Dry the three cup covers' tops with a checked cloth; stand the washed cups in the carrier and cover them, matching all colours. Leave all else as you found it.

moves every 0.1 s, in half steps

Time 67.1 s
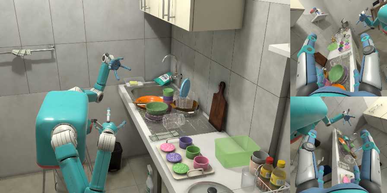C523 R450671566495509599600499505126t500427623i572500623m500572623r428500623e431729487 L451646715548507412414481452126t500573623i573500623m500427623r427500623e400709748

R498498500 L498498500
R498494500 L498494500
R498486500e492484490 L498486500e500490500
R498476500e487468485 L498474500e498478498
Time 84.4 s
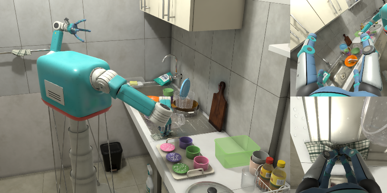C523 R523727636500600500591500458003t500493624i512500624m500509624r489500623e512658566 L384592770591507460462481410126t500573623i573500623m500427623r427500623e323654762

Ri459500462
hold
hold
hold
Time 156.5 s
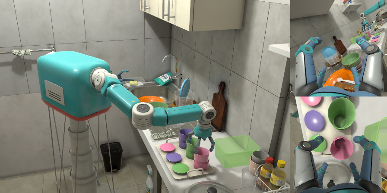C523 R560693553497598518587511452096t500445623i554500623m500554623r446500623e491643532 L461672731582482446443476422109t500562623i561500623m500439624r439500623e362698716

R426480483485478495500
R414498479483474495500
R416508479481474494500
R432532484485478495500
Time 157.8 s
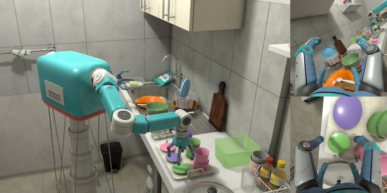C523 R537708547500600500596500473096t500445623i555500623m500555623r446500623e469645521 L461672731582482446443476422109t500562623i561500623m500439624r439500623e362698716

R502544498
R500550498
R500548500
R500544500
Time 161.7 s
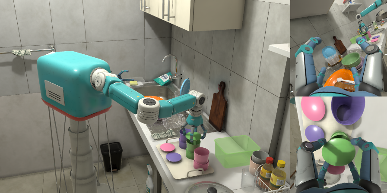C523 R557696577500600501594500465080t500452623i546500623m500545623r455500623e497638536 L461672731582482446443475422109t500562623i561500623m500439624r439500623e362699716

R501522504
R500522502
R500520500
R498518500m500495500r507500499
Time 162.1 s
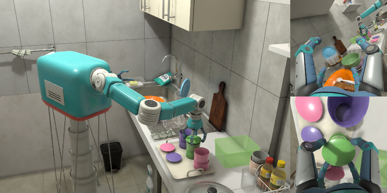C523 R557701578500600500594500465080t500452623i546500623m500545623r455500623e498641537 L461672731582482446443476422109t500562623i561500623m500439624r439500623e362699716

R498510500t500499500i496500500m500498500r504500500
Rt500497500i502500500m500503500r497500500
Rt500495500i506500500m500507500r493500500
Ri506500500m500507500r493500500
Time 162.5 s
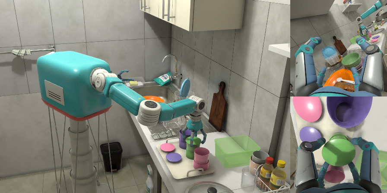C523 R557703578500600500594500465085t500450623i548500623m500548623r452500623e498642537 L461672731582482446443476422109t500562623i561500623m500439624r439500623e362699716

hold
Rm500502500
hold
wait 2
R498472498t500498500i502500500m500502500r497500500e501480496
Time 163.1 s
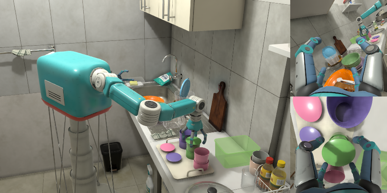C523 R557703578500600500594500465092t500447623i553500623m500553623r447500623e498642537 L461672731582482446443476422109t500562623i561500623m500439624r439500623e362699716

R493448496
R464448489500506500500t500498500i502500500m500502500r498500500
R433464480500512500500
R413482476500516500500
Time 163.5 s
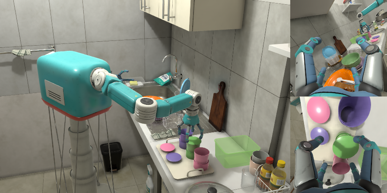C523 R549693576500600500592500461096t500445623i555500623m500554623r445500623e492636531 L461672731582482446443475422109t500562623i561500623m500439624r439500623e362698716

R407500475500518500500
R419530478500516500500
R438554484500512500500
R465560491500506502500
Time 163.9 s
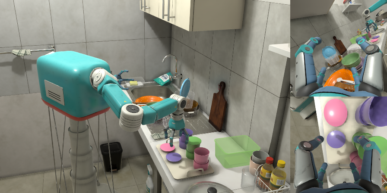C523 R532699571501600500587500450096t500445623i555500623m500554623r445500623e477641523 L461672731582482446443476422109t500562623i561500623m500439624r439500623e362698716

R488554498500502502500
R500532500
hold
hold
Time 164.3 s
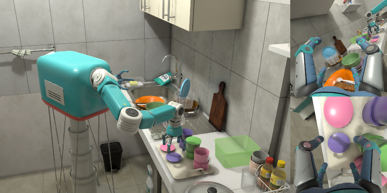C523 R530707571500600500586500450096t500445623i555500623m500554623r445500623e477644523 L461672731582482446443476422109t500562623i561500623m500439624r439500623e362698716

hold
R500522498
R500546498
R500552498
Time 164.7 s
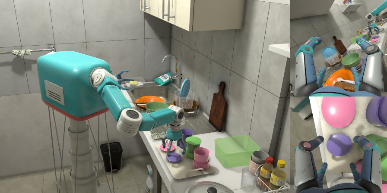C523 R531714571500600500586500450096t500445623i555500623m500554623r445500623e477646524 L461672731582482446443476422109t500562623i561500623m500439624r439500623e362698716

R500548498
R500544500
R500538500
R500522500
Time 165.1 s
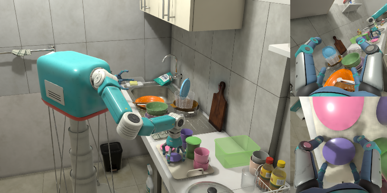C523 R531724571500600500586500450096t500445623i555500623m500554623r445500623e477651526 L461672731582482446443476422109t500562623i561500623m500439624r439500623e362698716

hold
hold
Rt500506500i496500500m500496500r503500500
Rt500514500i488500500m500488500r511500500
Ri488500500r511500500
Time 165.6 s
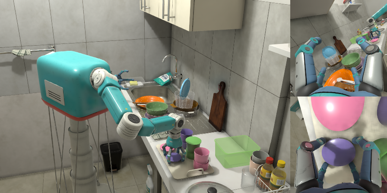C523 R531724571500600500586500450082t500454623i548500623m500548623r451500623e477652526 L461672731582482446443476422109t500562623i561500623m500439624r439500623e362698716

Rt500508500i490500500m500490500r511500500
Rt500492500i501500500m500501500r505500500
Rt500496500i495500500m500495500
Rt500499499i492500499m500493499r506500499
Rt500502500m500492499r506500499
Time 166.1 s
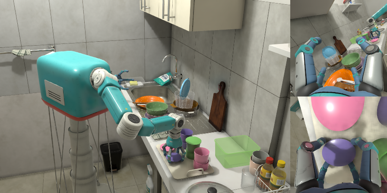C523 R531724571500600500586500450082t500451623i546500623m500546623r454500624e477652526 L461672731582482446443476422109t500562623i561500623m500439624r439500623e362698716

hold
hold
R498470500
R498438500
